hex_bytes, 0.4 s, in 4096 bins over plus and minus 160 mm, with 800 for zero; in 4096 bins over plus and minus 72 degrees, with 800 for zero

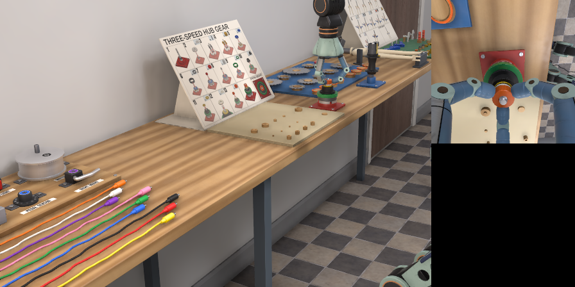R 341 470 1888, 0 100 0, 37 0 -93, 24, tips 0 -20 132, 17 10 133, -17 10 133. Base. Camera 551, -1 33 94, 100 4 0

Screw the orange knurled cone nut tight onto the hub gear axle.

7FF8037FD7FE7FEC85F238008307E77CE7E77D98317D87D7800800800
